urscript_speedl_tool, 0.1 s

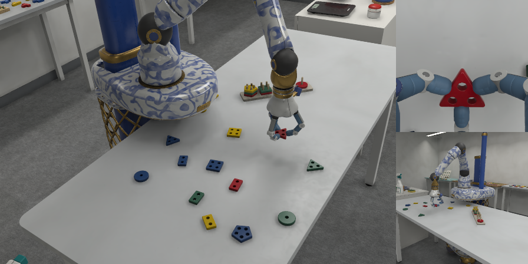R 202 774 1064, 0 100 0, 34 0 -94, 27, tips 0 -21 131, 19 11 131, -19 10 131. Base. Camera 833, -4 57 82, 100 7 0

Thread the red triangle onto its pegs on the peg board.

speedl(in_tool([0.099, -0.202, -0.003, 0.00, -0.02, 0.06]), a=5)
rq_move(234)
set_thumb([0.000, 0.000, 0.000])
set_index([0.000, 0.000, 0.000])
set_middle([0.000, 0.000, 0.000])
set_base([0.000, 0.000, 0.00])
